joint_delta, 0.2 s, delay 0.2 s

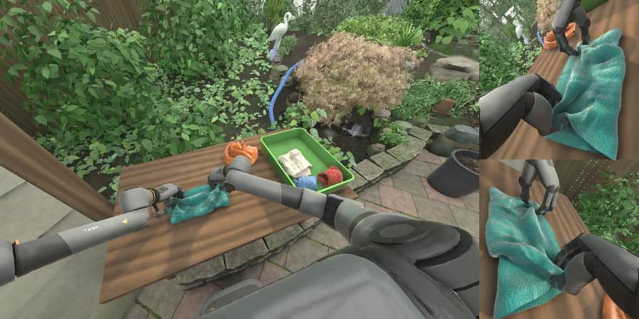R joints 24 35 -48 95 39 -47 4, 565 -68 21, 3 3 -100, 70 71 4, 21, tips 17 28 123, 25 65 125, 6 65 124, -14 66 121. L joints 53 59 -93 99 31 -18 46, 553 126 19, 3 -3 -100, -72 69 -4, 24, tips 16 -27 123, 25 -67 125, 6 -68 124, -14 -66 121. Torso joints 707. Base. Camera 124 -27 681, 64 -23 -73, -33 -94 0

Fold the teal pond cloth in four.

R502497497496497494502527t499483500i501512500m500512500r500506500 L513497488500514492496525t500515500i501490499m500491500r500493500 B500500500
